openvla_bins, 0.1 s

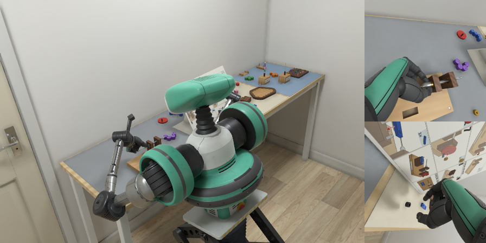R 330 -68 1888, 64 44 63, -49 -40 77, 18, tips 15 23 124, 15 71 125, 6 43 74, -10 40 66, -22 39 59. L -181 122 1613, 75 35 56, 61 -2 -79, 3, tips 15 -34 124, 16 -59 125, 7 -45 63, -10 -43 56, -22 -42 51. Base. Camera 1773, -6 -87 -50

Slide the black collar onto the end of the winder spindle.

132 134 137 128 128 128 50 128 128 128 128 128 128 128 128 128 128 128 128 128 128 128 128 128 128 128 128 128 0 128 128 128 128 128 128 128 128 128 128 128 128 128 128 128 128 128 128
